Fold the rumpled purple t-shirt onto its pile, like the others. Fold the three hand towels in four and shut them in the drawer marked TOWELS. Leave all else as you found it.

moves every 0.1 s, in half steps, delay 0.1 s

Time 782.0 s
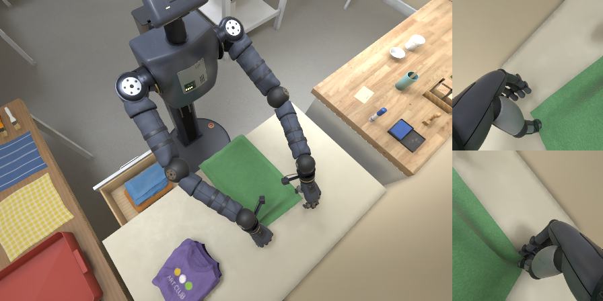C567 R545752259495600503582506443000t516534625i522551626m504545624r487547622l472549609e459693312 L593745296501600499452501588055t515488625i521418625m504418625r487417621l473415609e562691395

Lm500499500
hold
L499504502
L498506509502498501500
L497512516
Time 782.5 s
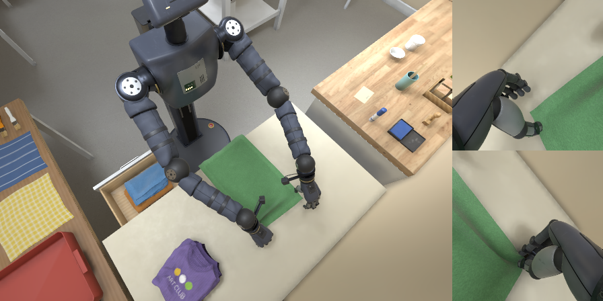C567 R545752259495600503582506443000t516534625i522551626m504545624r487547622l472549609e459693312 L593745296501600499452501588060t515490625i521416625m504416625r487415621l473413609e562691395

L496518517503496503500
L496524517504494501500
L497530510504496501500
L499528504502498501500
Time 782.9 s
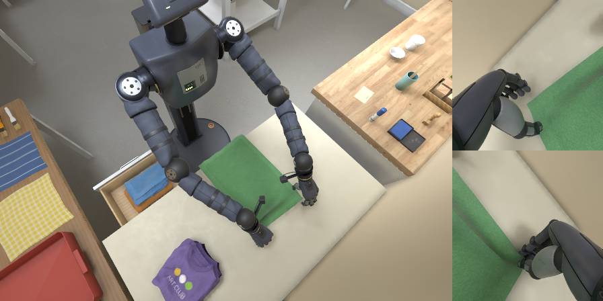C567 R545752259495600503582506443000t516534625i522551626m504545624r487547622l472549609e459693312 L592748300500600501450499586060t515490625i521416625m504416625r487415621l473413609e564694399

L500520500
L500514500
hold
L500504497
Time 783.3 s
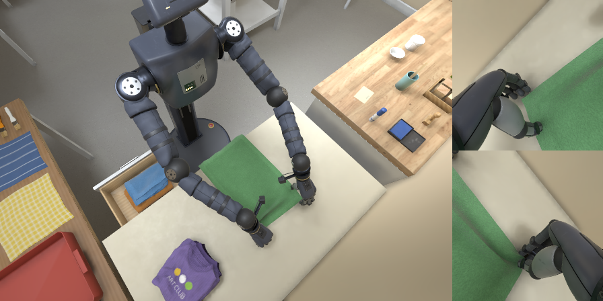C567 R545752259495600503582506443000t516534625i522551626m504545624r487547622l472549609e459693312 L592752301499600501449498586060t515490625i521416625m504416625r487415621l473413609e563696399

hold
Lt500501500
L501504498
L501506498
L501508498
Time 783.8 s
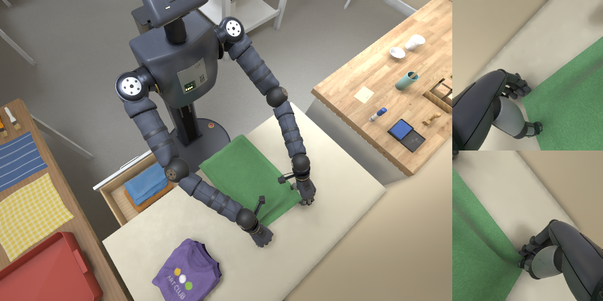C567 R545752259495600503582506443000t516534625i522551626m504545624r487547622l472549609e459693312 L592752301499600502449498586060t515491625i521416625m504416625r487415621l473413609e562696399

L501508498
L501508498
L501510498
hold
hold
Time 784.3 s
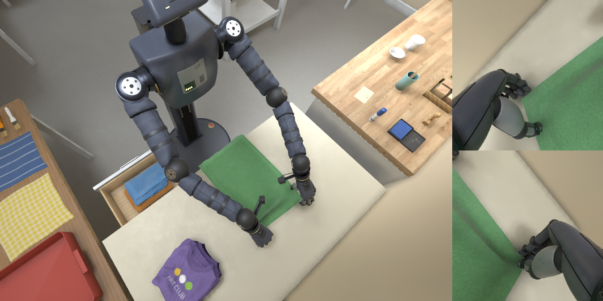C567 R545752259495600503582506443000t516534625i522551626m504545624r487547622l472549609e460693312 L592753300499600502449498586060t515491624i521416625m504416625r487415621l473413609e562696398

Lt500495500i500506500m500505500r500505500l500505500
hold
Li500506500m500505500r500505500l500504500
Lt501495500i500505500m500505500r500505500l500504500
L503512500i500505500m500505500r500505500l500505500
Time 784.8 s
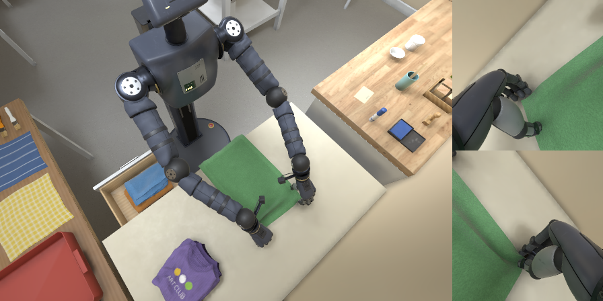C567 R545752259495600503582506443000t516534625i522551626m504545624r487547622l472549609e460693312 L592753300499600502449498586053t514490624i521422625m504421625r487421621l473419609e562696398

Lt501495500i500504500m500505500r500505500
Lt501495500i500504500m500505500r500505500l500504500
L501510498t500494500i500504500m500505500r500505500l500505500
Li500504500m500505500r500505500
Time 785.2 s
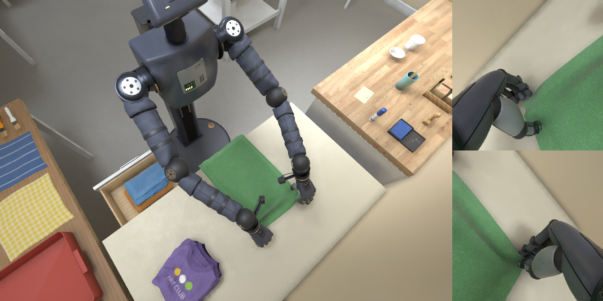C567 R545752259495600503582506443000t516534625i522551626m504545624r487547622l472549609e460693312 L592753301499600502449498586046t515489624i521427625m504427625r487427621l473425609e562696398

Lt501499500i500504500m500505500r500505500l500505500
L503512500t501500500i500504500m500505500r500505500l500505500
Li500504500m500505500r500505500l500505500
Li500504500m500505500r500505500l500505500
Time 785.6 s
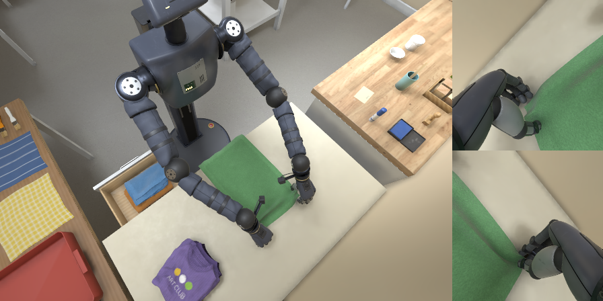C567 R545752259495600503582506443000t516534625i522551626m504545624r487547622l472549609e459693312 L592753300499600502449498586040t514488624i521432625m504434625r487434621l473431609e562696398

Li500504500m500505500r500505500l500505500
Li500504500m500505500r500505500l500505500
Li500505500m500505500r500505500l500505500
Li500505500m500505500r500505500l500505500
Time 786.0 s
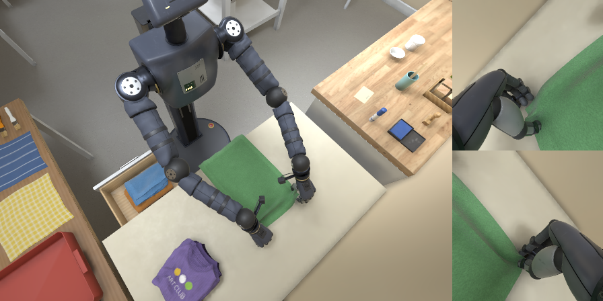C567 R545752259495600503582506443000t516534625i522551626m504545624r487547622l472549609e460693312 L592753300499600502449498586035t514488624i521436625m504440625r487440622l473437609e562696398

Li500505500m500505500r500505500l500505500
Li500505500m500505500r500505500l500505500
Li500505500m500505500r500505500l500505500
Li500506500m500505500r500505500l500505500
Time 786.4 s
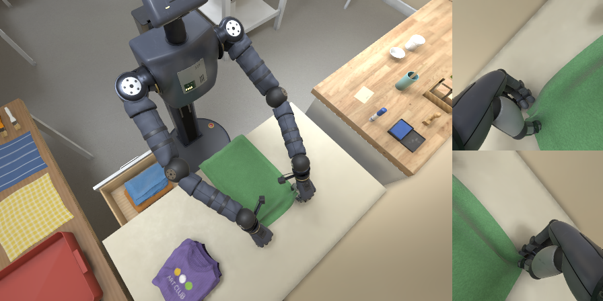C567 R545752259495600503582506443000t516534625i522551626m504545624r487547622l472549609e460693312 L592753300499600502449498586029t514488624i521442626m504446625r487446622l472444609e562696398

Li500506500m500505500r500505500l500506500
Li500507499m500505500r500504500l500505500
Li500507499
Lt501486499m500502499
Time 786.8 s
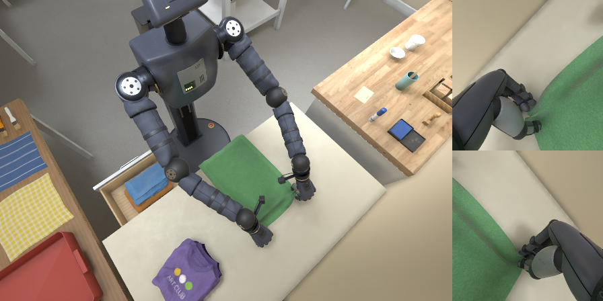C567 R545752259495600503582506443000t516534625i522551626m504545624r487547622l472549609e460693312 L592753300499600501449498586022t514488624i521449626m504453626r487452622l472450610e562696398

Lt502471495i499510496m501505497
Lt504458489i498516492m501509495
Lt504462486i497517491m501509495
Lt504467487i497517491
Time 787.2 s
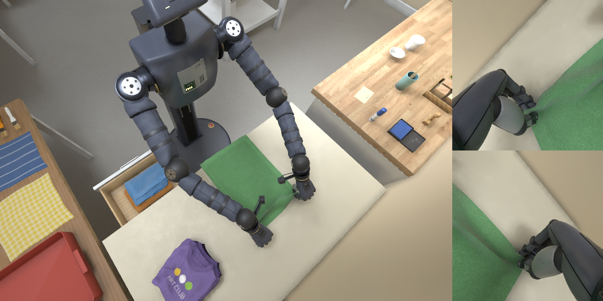C567 R545752259495600503582506443000t516534625i522551626m504545624r487547622l472549609e459693312 L591753301499600502449498586002t515472623i521454624m505456624r487453622l472451609e562696398

L502512501t504467487
L499512504
L499512504t504466486
L499512504
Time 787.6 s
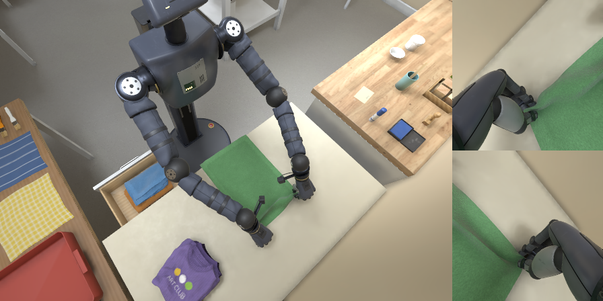C567 R545752259495600503582506443000t516534625i522551626m504545624r487547622l472549609e459693312 L591753301499600501449498586000t516470623i522454624m504455624r487453622l472451609e562696399

L498512506
L498514506
L501514506
L499514507
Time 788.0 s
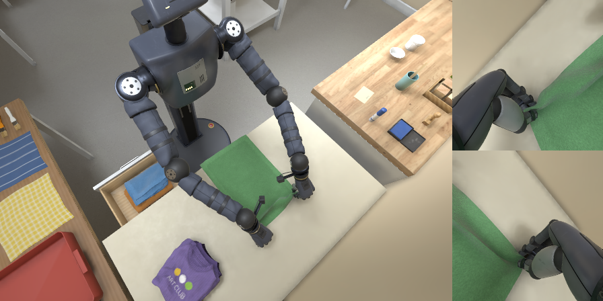C567 R545752259495600503582506443000t516534625i522551626m504545624r487547622l472549609e460693312 L591753302499600501449499586000t516469623i522453625m504455624r487453622l472451609e563697400

L499514507
L499514507
L499514507
L499514507
